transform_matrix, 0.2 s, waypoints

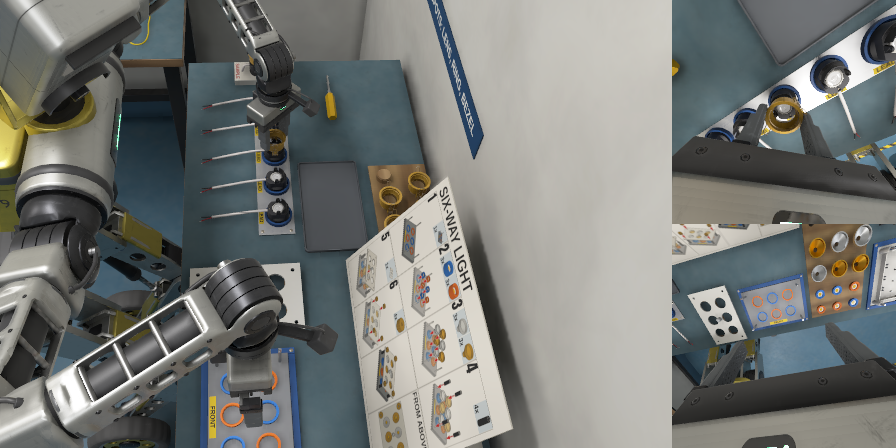R 301 -390 311, 0 0 -100, 0 -100 0, 110. L 362 220 66, 0 0 -100, -72 -69 0, 46. Base. Camera 318 -680 1081, 12 55 -83, 99 -11 7
right matrix: 1.000 0.000 0.000 0.301 0.000 -1.000 0.000 -0.390 0.000 0.000 -1.000 0.311; gripper: 0.110
left matrix: 0.690 -0.723 -0.002 0.362 -0.723 -0.690 0.005 0.220 -0.005 -0.002 -1.000 0.066; gripper: 0.046
base: 0.000 0.000 0.000

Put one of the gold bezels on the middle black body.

left matrix: 0.695 -0.719 -0.001 0.362 -0.719 -0.695 -0.003 0.219 0.001 0.003 -1.000 0.063; gripper: 0.043
